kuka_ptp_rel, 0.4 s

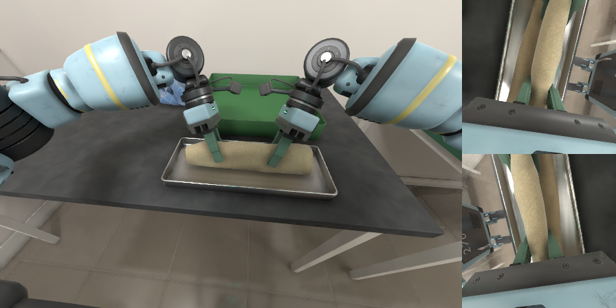R joints 133 28 -85 86 -56 92 -25, 511 -65 41, -39 34 -86, 91 0 -41, 27. L joints 134 27 -87 85 -55 90 -26, 513 63 40, -38 -35 -86, -91 0 41, 27. Torso joints 215. Base. Head 6 46. Camera 253 8 313, 69 7 -72, 10 -100 0

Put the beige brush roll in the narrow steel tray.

R: PTP_REL {A1 -2.32, A2 -5.32, A3 -0.11, A4 -13.29, A5 6.48, A6 8.53, A7 -2.46}
R: GRIP(23.3)
L: PTP_REL {A1 -2.82, A2 -5.22, A3 0.12, A4 -13.37, A5 6.58, A6 8.76, A7 -2.87}
L: GRIP(22.5)
